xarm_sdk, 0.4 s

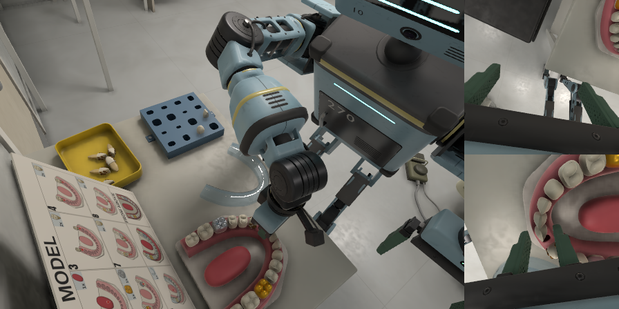R 509 45 70, 0 0 -100, 100 3 0, 32. L 462 273 224, 0 0 -100, 0 -100 0, 110. Base. Camera 788 126 644, -48 -38 -79, -73 67 12
right.set_servo_cartesian([509.5, 45.3, 69.7, -179.8, -0.2, 91.5])
right.set_gripper_position(247)
left.set_servo_cartesian([462.0, 273.1, 224.2, 180.0, -0.1, 0.0])
left.set_gripper_position(850)
base.move(0.0, 0.0, 0.0)

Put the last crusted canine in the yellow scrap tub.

right.set_servo_cartesian([515.6, 29.4, 91.8, -179.9, -0.2, 108.4])
left.set_servo_cartesian([461.7, 273.3, 223.9, 180.0, -0.1, 0.0])
base.move(-0.1, -0.1, 0.0)
